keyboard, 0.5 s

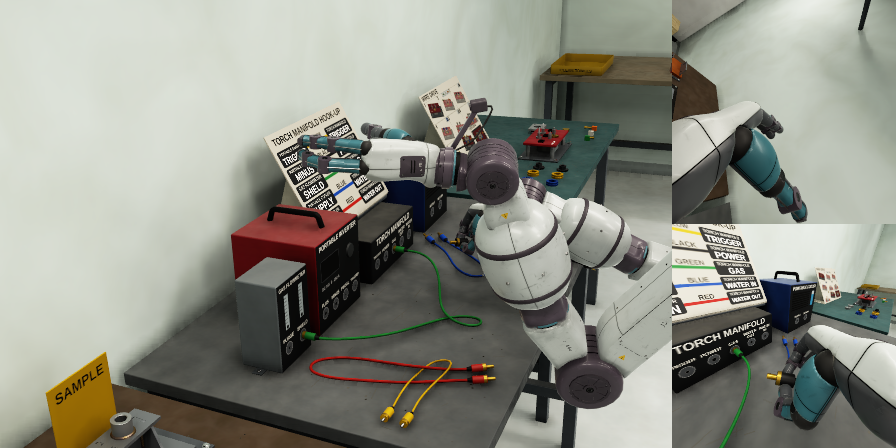R 288 803 1883, -50 86 10, 0 -11 99, 6, tips 23 37 133, 27 72 136, 8 56 78. L -9 334 1252, -70 -10 70, 71 2 71, 119, tips 21 14 152, 30 -130 154, 6 -130 154. Base. Camera 881, -2 36 93, 100 4 0

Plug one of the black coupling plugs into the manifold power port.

R> a51 f16 s12 i1 e19 l3 x6
